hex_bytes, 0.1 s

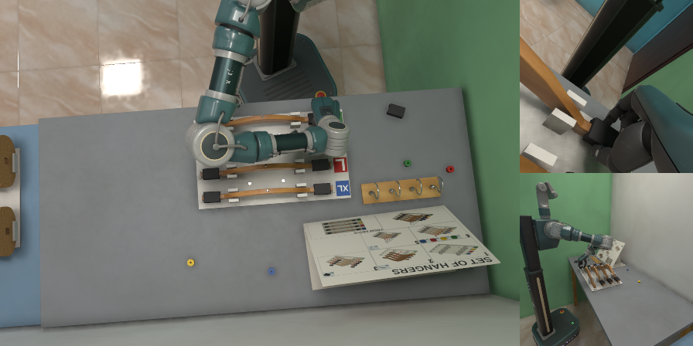R 159 1297 338, 1 100 1, -8 -1 100, 14, tips 15 26 124, 15 66 125, 7 45 63, -10 43 56, -22 42 51. Base. Camera 2119, 0 99 13, 100 1 0

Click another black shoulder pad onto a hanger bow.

807807818800800800FEC800800800800800800800800800800800800800800800800800800
